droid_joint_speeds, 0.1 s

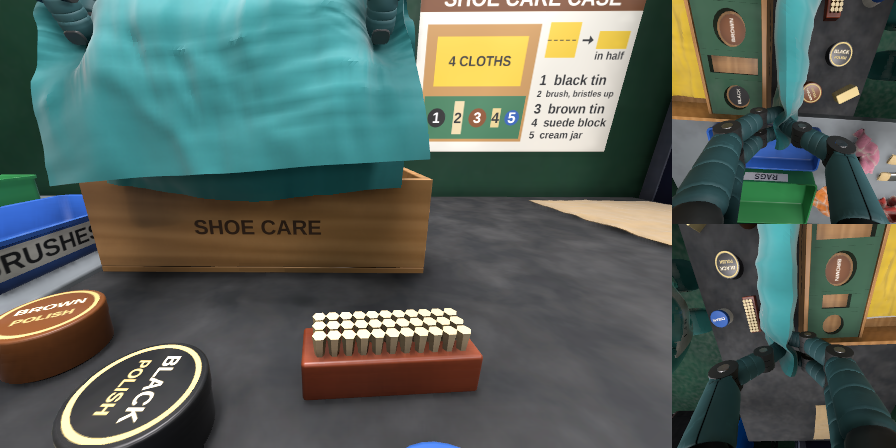R joints 149 54 -85 114 122 -85 90, 382 -27 193, -1 0 -100, 100 0 -1, 0, tips 0 -5 140, 12 5 145, -12 7 144. L joints 129 77 -64 125 -62 100 -98, 387 163 195, 0 0 -100, -100 0 0, 0, tips 0 3 141, 12 -7 145, -12 -7 145. Torso joints 328. Base. Head 0 17. Camera 181 0 125, 96 0 -29, 0 -100 0

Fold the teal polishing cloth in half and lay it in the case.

[-0.11, -0.03, -0.05, -0.17, -0.14, -0.02, -0.17, 1.00, 0.000, 0.000, 0.000, 0.000, 0.000, 0.000, 0.000, 0.000, 0.000, -0.11, -0.08, -0.05, -0.19, -0.20, -0.01, -0.15, 1.00, 0.000, 0.000, 0.000, 0.000, 0.000, 0.000, 0.000, 0.000, 0.000, 0.000, 0.000, 0.000, 0.00, 0.00, 0.00]
